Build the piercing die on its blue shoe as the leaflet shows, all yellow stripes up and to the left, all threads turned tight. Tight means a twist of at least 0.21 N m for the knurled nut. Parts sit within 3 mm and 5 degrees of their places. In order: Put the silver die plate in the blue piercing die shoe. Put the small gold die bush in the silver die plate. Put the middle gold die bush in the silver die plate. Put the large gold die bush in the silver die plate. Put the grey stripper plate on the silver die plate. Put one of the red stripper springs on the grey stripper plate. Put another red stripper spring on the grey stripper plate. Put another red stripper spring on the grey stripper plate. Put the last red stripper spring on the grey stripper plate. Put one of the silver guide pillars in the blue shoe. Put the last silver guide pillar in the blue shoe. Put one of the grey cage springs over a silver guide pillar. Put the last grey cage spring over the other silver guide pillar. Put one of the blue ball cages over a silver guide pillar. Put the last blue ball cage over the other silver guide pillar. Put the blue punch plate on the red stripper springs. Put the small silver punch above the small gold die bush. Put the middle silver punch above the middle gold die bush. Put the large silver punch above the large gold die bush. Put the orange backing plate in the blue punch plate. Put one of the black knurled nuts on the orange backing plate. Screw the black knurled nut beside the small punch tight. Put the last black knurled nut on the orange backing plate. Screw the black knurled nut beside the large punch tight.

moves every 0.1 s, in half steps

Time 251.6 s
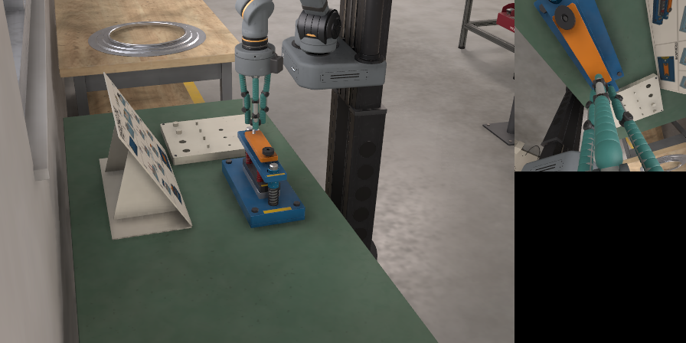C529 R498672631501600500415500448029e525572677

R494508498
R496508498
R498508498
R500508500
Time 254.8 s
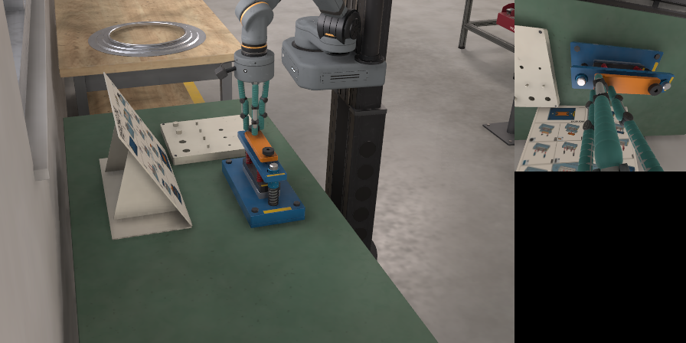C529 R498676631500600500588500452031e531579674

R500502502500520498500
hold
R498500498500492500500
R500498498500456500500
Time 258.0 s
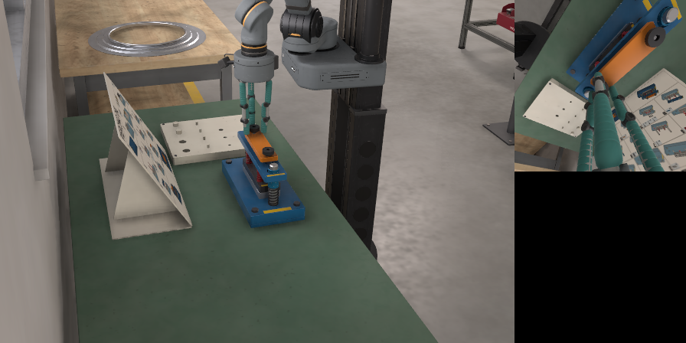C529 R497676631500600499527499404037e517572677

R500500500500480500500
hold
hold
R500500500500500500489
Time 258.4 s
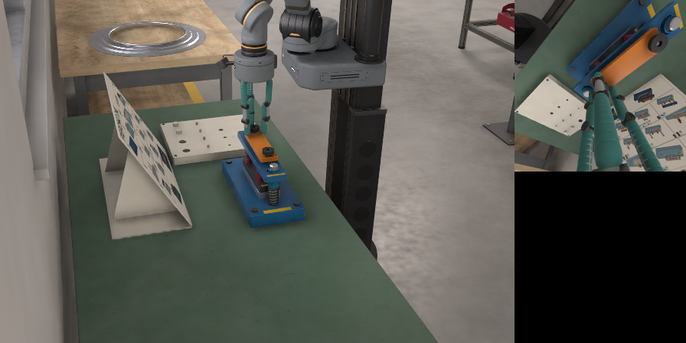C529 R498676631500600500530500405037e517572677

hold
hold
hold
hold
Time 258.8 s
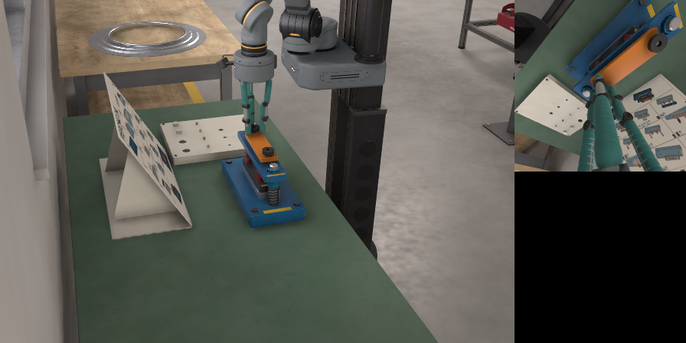C529 R497676631500600500531500405029e517572677

hold
R500500502500508500506
R500500502500548500504e510500495
R500500502502588500500
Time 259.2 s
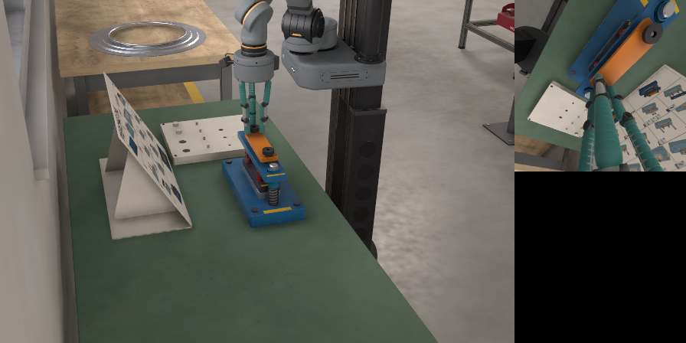C529 R497676631500600499506499400029e518572677

R500500502502606500500
R500500502500608498500
R500500502500608500500
R500500502502610500500
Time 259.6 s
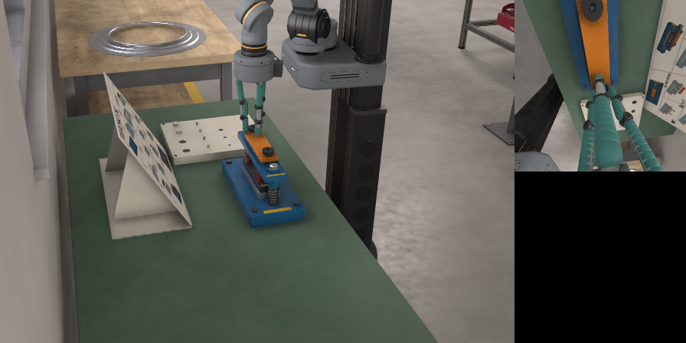C529 R498676631500600500431500427029e520572676

R500500502500610500500
R500500502500608500500e514506495
R500500502502608500500
R500500502502610500500
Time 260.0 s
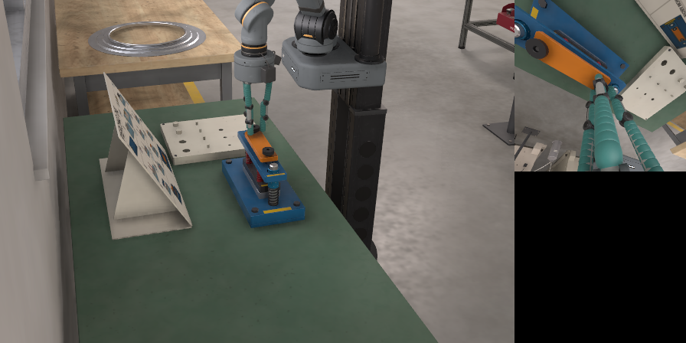C529 R498676631500600500400500502029e523573675

R500500502500610500500
R500502502500608500500
R500502502502608500500
R500502502502610498500
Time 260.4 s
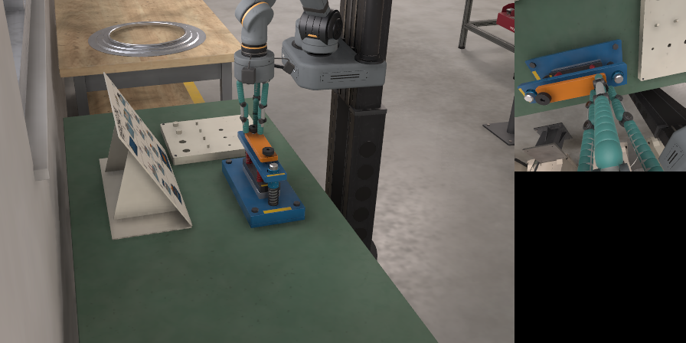C529 R497676631500600500434500575029e524574675

R500502502500610500500
R500502502502610500500
R500502502502608500500e512510495
R500502502500608500500
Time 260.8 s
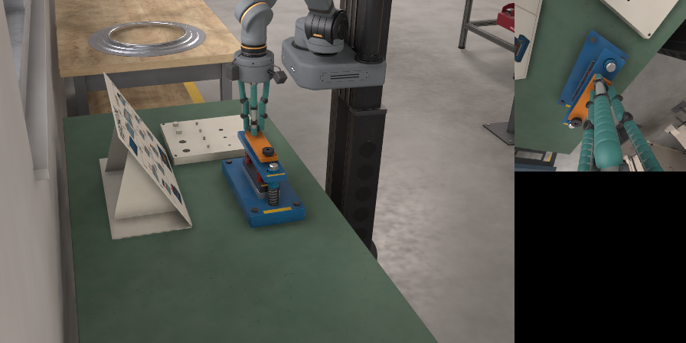C529 R497676631500600500511500599029e526575674

R500502502500610500500
R500502502502610500500
R500502502502608500500
R500502502500608500500
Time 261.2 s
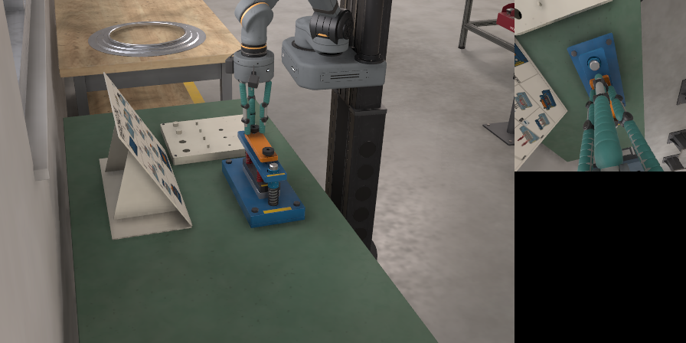C529 R497676631500600499581500559029e528576674

R500502502502610500500
R502502502502608498500
R502502502500608498500
R502502502502602500510e510512499
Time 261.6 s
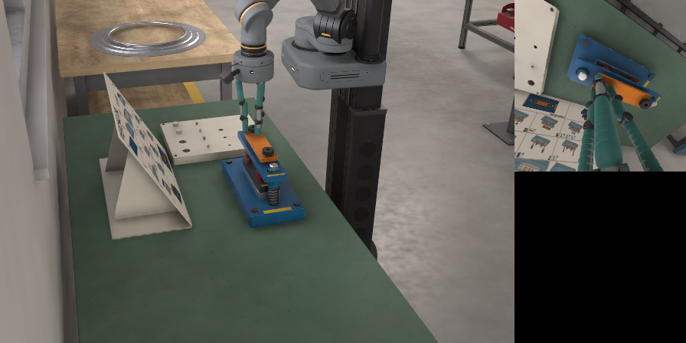C529 R497676631500600499598500481029e529577674

R502502502502564500508
R500500500
hold
R498500498500492500500
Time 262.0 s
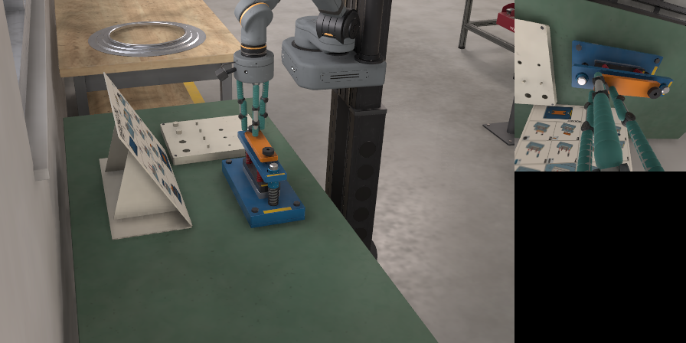C529 R497676631500600500593500463037e530579674

R502500500500456500500
R502500500500416500500
R500500500498398500500
R498500500498396500500
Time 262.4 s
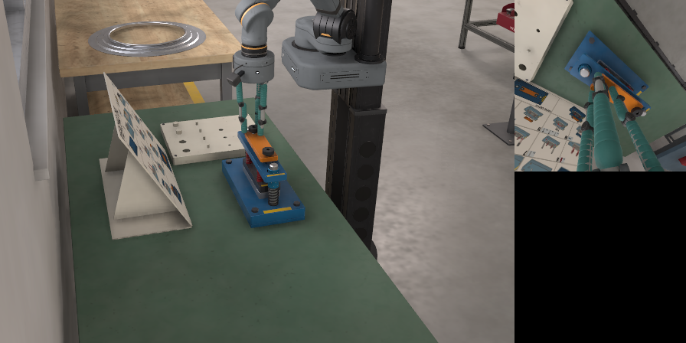C529 R497676631500600500597500524037e529577674

R500500500500396500500
R500500500500396500500
R500500500500396500500
R500500500500396498500e496498500
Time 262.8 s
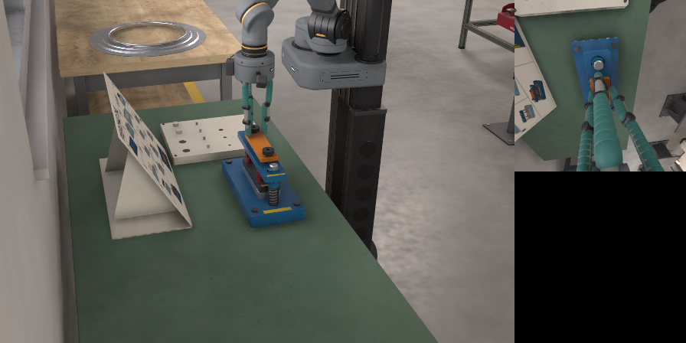C529 R498676631500600500559500581037e528576674

R500500500500396498500
R500500500498396500500
R498500500498396500500
R498500500500396500500
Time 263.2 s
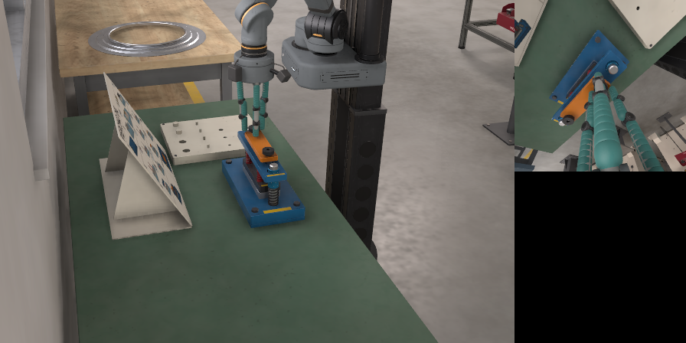C529 R497676631500600500474500597037e526575674

R500500500500396500500
R502500500500396500500
R500500500500398498500
R500500500500398498500
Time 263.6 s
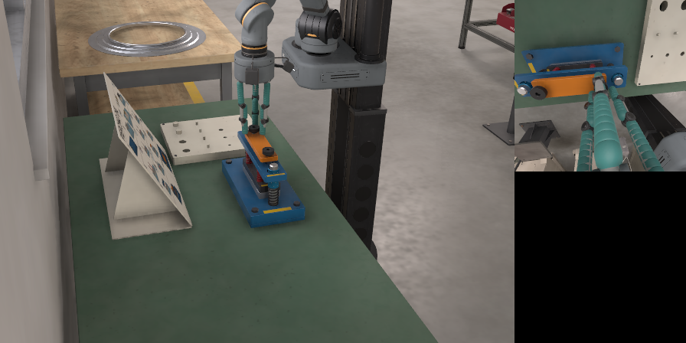C529 R497676631500600500413500549037e524573675

R500500500500396500500
R500500500498396500500e496498504
R500500502500396498500
R500500500500396500500
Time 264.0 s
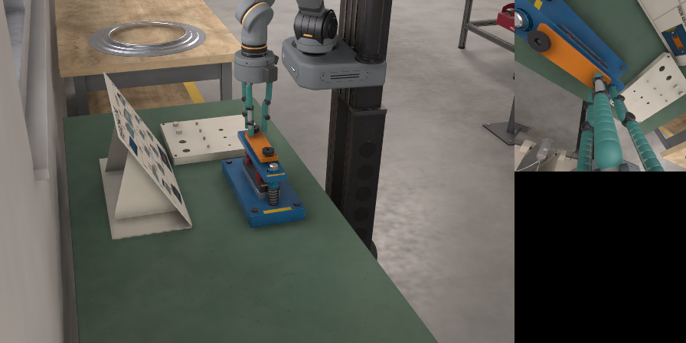C529 R498676631500600500404500472037e523573675

R498500500500396500500
R500500500500396500500
R502500500500396500500
R500500500500396498500
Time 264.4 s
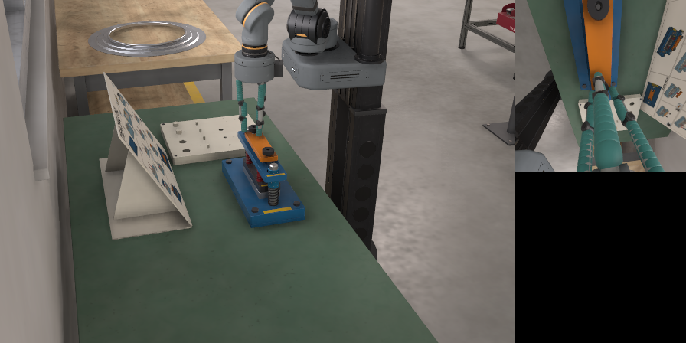C529 R498676631500600500452500412037e520572676

R498500500500396498500
R498500500498396500500e494498504
R500500500498396500500
R502500500500404500500
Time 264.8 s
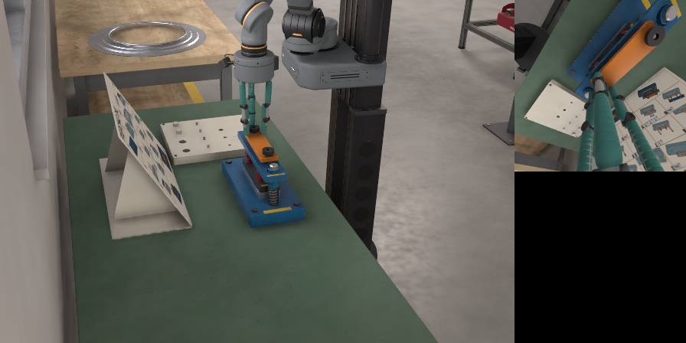C529 R498676631500600500529500404037e518572677

R500500500500440500500
hold
hold
hold
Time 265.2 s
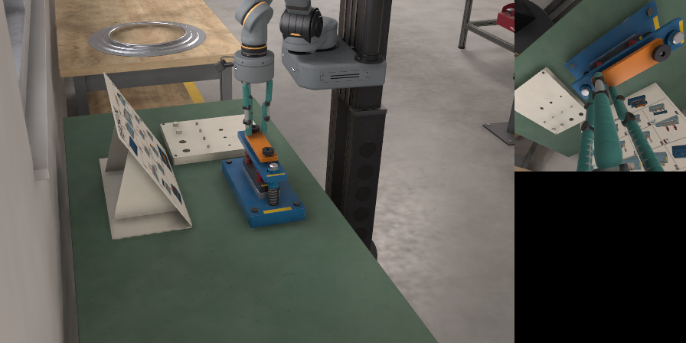C529 R498676631500600500545500411037e517572677

R500500500500500500489
hold
hold
R500500502
